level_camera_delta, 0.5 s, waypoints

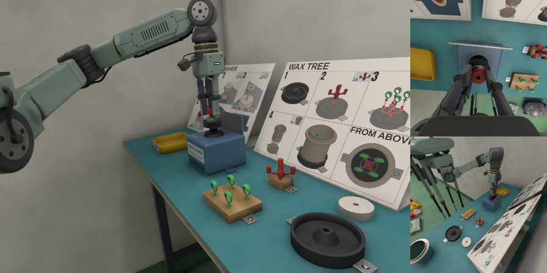R 5 138 717, 0 100 0, 54 0 -84, 27. Camera 305, -3 29 96, 100 10 0

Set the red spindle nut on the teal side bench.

R500498500500386501473
